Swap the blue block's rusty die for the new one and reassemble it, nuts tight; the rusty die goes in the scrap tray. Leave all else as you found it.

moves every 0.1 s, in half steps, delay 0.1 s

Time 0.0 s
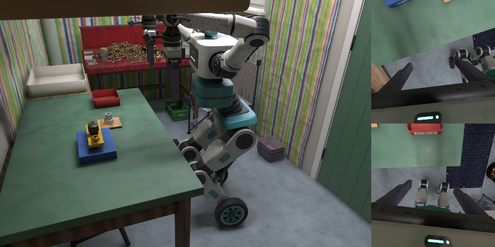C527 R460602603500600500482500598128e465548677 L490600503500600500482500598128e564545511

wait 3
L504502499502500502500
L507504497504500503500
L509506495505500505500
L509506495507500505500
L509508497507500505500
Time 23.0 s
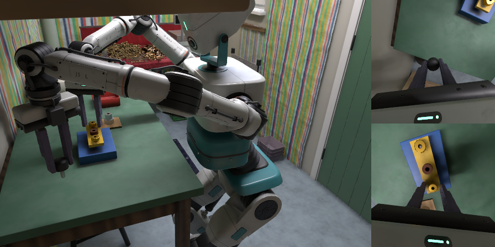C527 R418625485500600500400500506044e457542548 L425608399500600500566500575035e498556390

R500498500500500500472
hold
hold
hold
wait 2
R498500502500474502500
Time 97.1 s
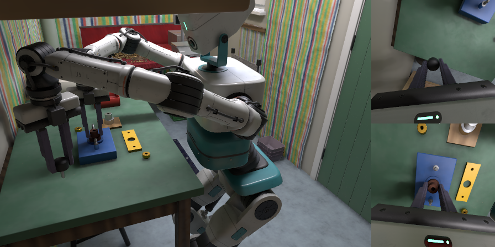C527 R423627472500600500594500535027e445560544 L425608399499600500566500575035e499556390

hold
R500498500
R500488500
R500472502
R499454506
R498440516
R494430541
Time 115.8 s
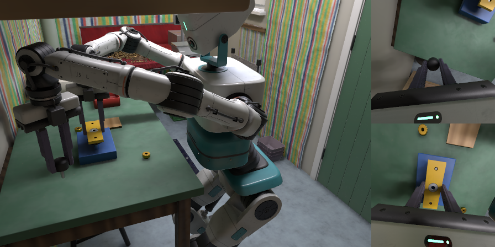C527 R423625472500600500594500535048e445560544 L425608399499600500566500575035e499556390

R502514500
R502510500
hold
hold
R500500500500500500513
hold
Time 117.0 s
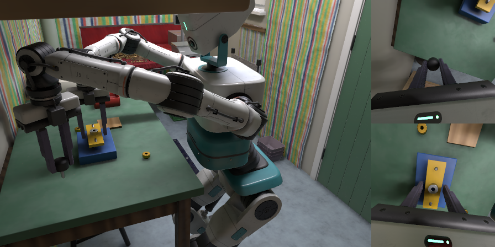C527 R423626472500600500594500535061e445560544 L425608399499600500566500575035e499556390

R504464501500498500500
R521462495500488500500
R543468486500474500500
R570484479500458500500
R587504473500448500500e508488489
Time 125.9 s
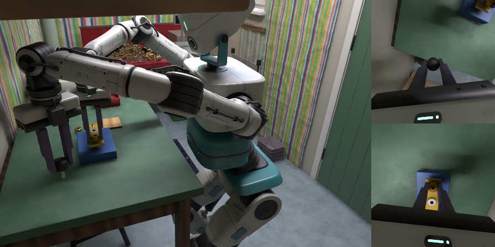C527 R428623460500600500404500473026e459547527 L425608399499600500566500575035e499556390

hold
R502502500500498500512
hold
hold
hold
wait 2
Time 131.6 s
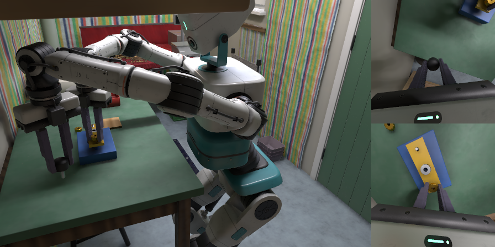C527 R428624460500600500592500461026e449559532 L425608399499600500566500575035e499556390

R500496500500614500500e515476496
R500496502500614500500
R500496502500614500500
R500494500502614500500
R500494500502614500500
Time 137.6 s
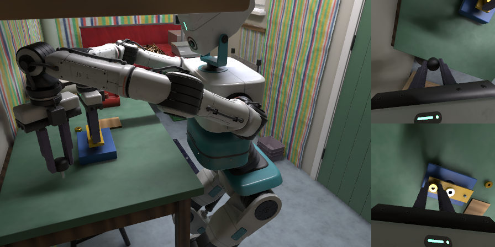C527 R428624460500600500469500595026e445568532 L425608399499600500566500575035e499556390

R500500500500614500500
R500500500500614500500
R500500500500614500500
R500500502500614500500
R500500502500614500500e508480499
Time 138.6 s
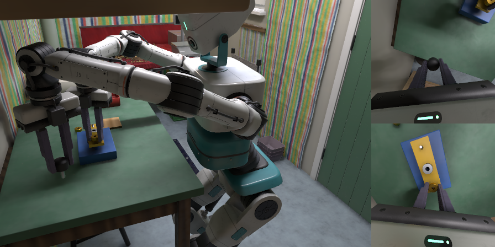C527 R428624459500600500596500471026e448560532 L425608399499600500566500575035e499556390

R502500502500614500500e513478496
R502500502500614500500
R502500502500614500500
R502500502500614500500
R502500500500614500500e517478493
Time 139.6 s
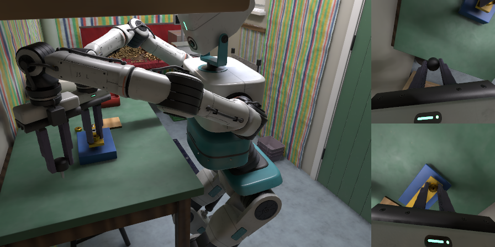C527 R428624460500600500422500437026e456549529 L425608399499600500566500575035e499556390

R500500500500566500500
R500500500500522500500
hold
R500500500500500500500
R500500500500500500512
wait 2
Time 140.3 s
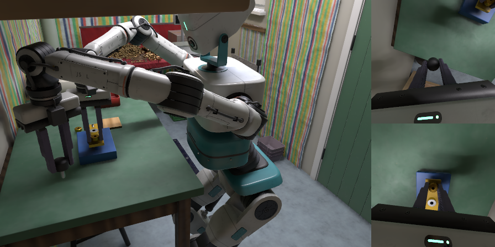C527 R428624460500600500404500472026e458548528 L425608399499600500566500575035e499556390

hold
hold
hold
R500500502500492500500
R502500500500452500500e495502503
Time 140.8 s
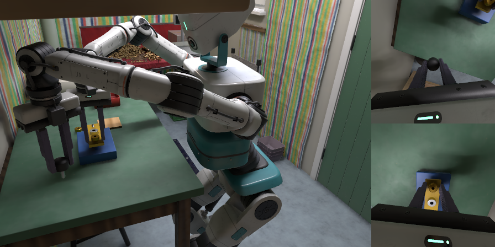C527 R428624460500600500405500470038e458548528 L425608399499600500566500575035e499556390

R502500500500410500500
R500500500500390500500
R500500500500386500500
R498500500500386500500
R500500500500386500500
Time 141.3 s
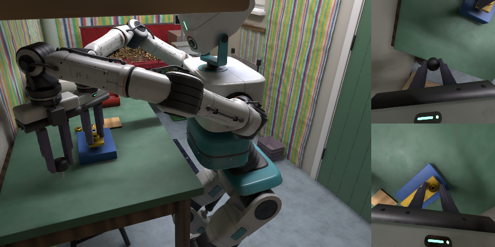C527 R428624460500600500472500404038e453553530 L425608399499600500566500575035e499556390

R500500500500386500500
R500500500500386500500e491514507
R500500500500388500500
R502500500500388500500
R500500502500386500500
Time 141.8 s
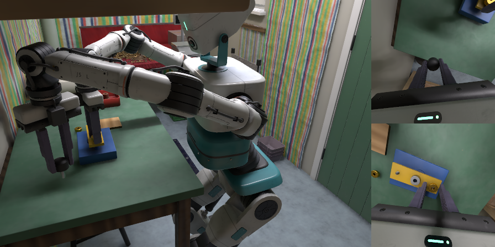C527 R428624460500600500572500430038e450558532 L425608399499600500566500575035e499556390

R500500500500386500500
R500500500500386500500
R500500500500386500500
R500500500500386500500
R500502500500386500500e494512499
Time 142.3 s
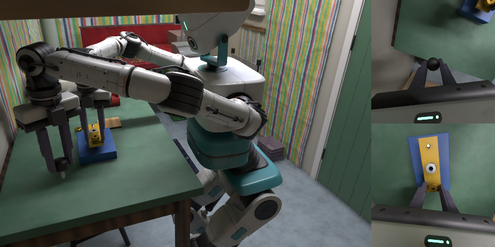C527 R428624460500600500595500531038e446563532 L425608399499600500566500575035e499556390

R500500500500386500500
R500500500500386500500
R500500500500388500500
R500500500502388500500
R502500500502386500500
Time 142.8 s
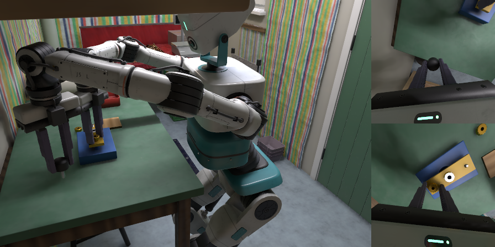C527 R428624460500600500517500599038e445567532 L425608399499600500566500575035e499556390

R502500500500386500500
R500500500500386500500e498506500
R500500500500394500500
R500498500500434500500
hold
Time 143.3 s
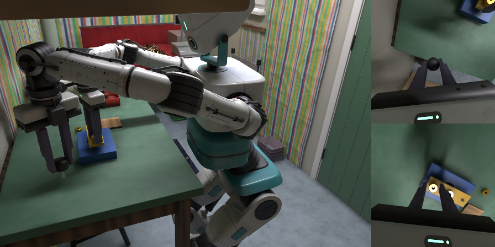C527 R428624460500600500431500572038e444569532 L425608399499600500566500575035e499556390

hold
R500502500500500500500
hold
R500500500500500500477
hold
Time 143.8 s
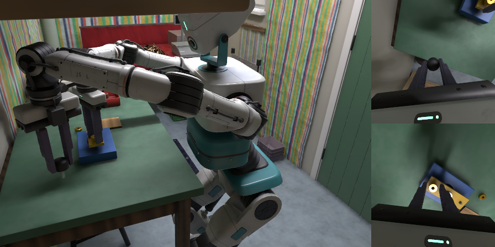C527 R428624460500600500430500571038e444570532 L425608399499600500566500575035e499556390

hold
hold
R500500500500508500500
R500500500500548500500
R500500500500592500500
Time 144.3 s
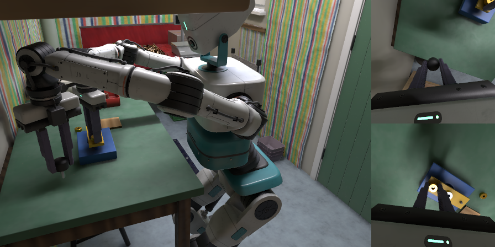C527 R428624460500600500442500581026e444569532 L425608399499600500566500575035e499556390

R500500500500610500500
R500500500500614500500
R500500500500614500500
R500500502500614500500e506482499
R500500502500614500500
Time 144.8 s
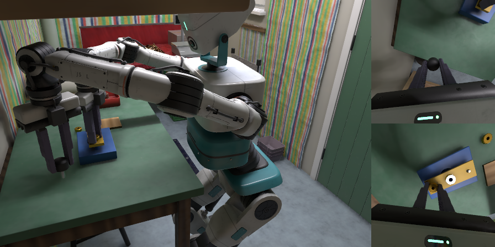C527 R428624459500600499543501590026e445566532 L425608399499600500566500575035e499556390

R500500502500614500500
R500500502500614500500
R500500502500614500500
R500500502500614500500e509480495
R500500502500614498500
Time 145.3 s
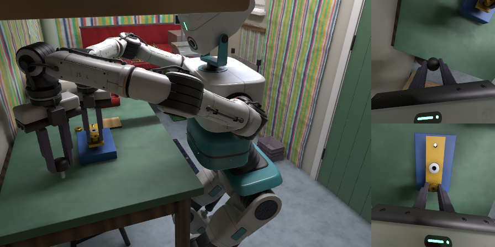C527 R428624459500600499600500504026e447562532 L425608399499600500566500575035e499556390

R500500502500614498500
R500500502502614500500
R502500502500614500500e513478494
R502500502500614500500
R502500502500614500500
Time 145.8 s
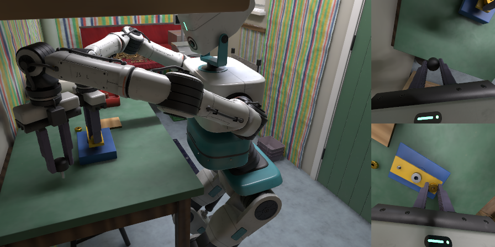C527 R428624459500600500550500413026e450557532 L425608399499600500566500575035e499556390

R502500502500614500500
R502500500500612500500
R502500500500612500500e518478491
R502500500500614500500
R502500502500614500500
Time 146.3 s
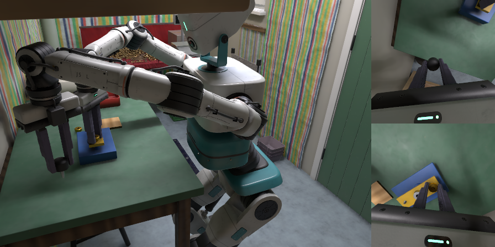C527 R428624460500600500438500422026e454551530 L425608399499600500566500575035e499556390

R502500500500614500500
R502500500500606500500
R500500500500566500500
hold
hold
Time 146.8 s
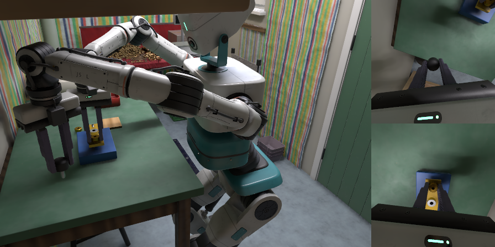C527 R428624460500600500404500472026e458548528 L425608399499600500566500575035e499556390

hold
R500500500500500500512
hold
hold
hold
R502500500500474500500
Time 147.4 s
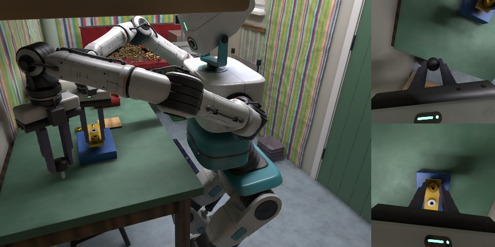C527 R428624459500600500405500470038e458548528 L425608399499600500566500575035e499556390

R502500500500428500500
R500500502500396500500e485514508
R498500502500388500500
R500500500500386500500
R500500500500386500500
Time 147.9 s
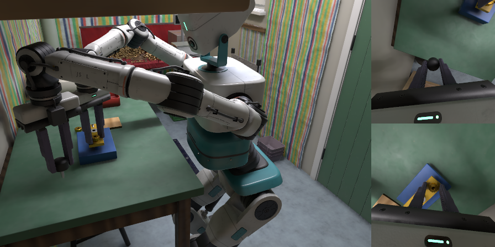C527 R428624460500600500462500407038e453552530 L425608399499600500566500575035e499556390

R500500500500386500500
R500500500500388500500
R500500500500388500500
R500500500500386500500e491512503
R500500500500386500500
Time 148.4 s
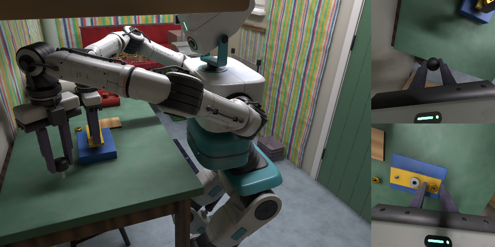C527 R428624460500600500564500423038e450558532 L425608399499600500566500575035e499556390

R500500500500386500500
R500500500500386500500
R500500500500386500500
R502500500500386500500
R500500500500386500500
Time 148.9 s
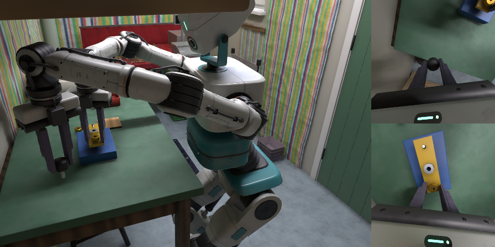C527 R428624460500600500598500521038e447563532 L425608399499600500566500575035e499556390

R500500500500388500500
R500500500500388500500e496510499
R500500500500386500500
R500500500500386500500
R502500500500386500500
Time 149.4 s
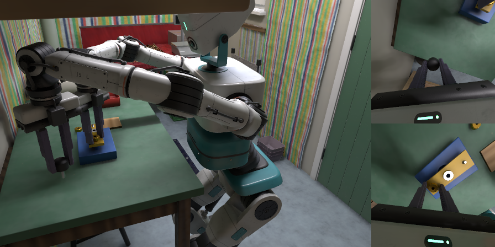C527 R428624460500600500527500596038e445567532 L425608399499600500566500575035e499556390

R500500500500386500500
R500500500502386500500
R500500500502386500500
R500500500500412500500
R502500500500458500500
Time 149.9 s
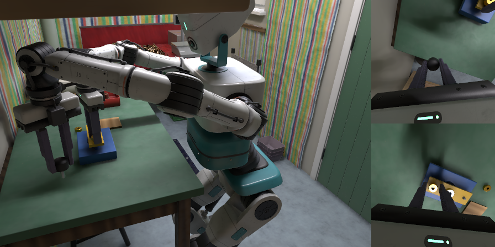C527 R428624460500600500433500574038e444570532 L425608399499600500566500575035e499556390

R500500500
hold
hold
R500500500500500500477
hold
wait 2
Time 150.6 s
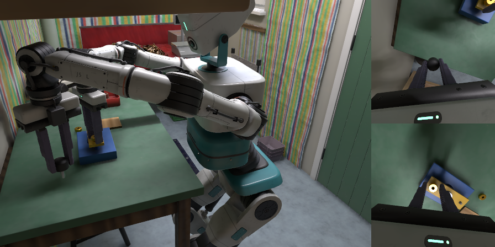C527 R428624460500600500430500571038e444571532 L425608399499600500566500575035e499556390

hold
hold
R500500500500526500500e502492500
R500500500500572500500
R500500500500604500500
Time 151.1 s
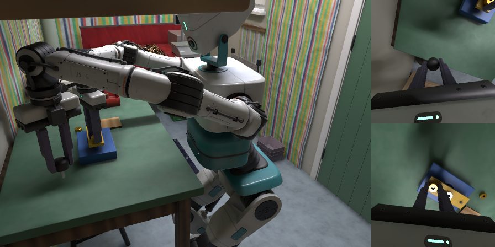C527 R428624460500600500442500581026e444569532 L425608399499600500566500575035e499556390

R500500500500614500500
R500500500500614500500
R500500500500614500500e508480503
R500500500500614500500
R500500502500614500500
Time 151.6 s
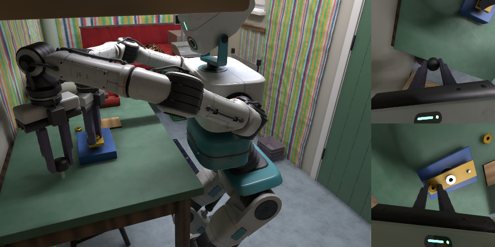C527 R428624459500600500544500590026e446565532 L425608399499600500566500575035e499556390

R500500502500614500500
R500500502500614500500
R500500502500614500500
R500500502500614500500
R500500502502614500500
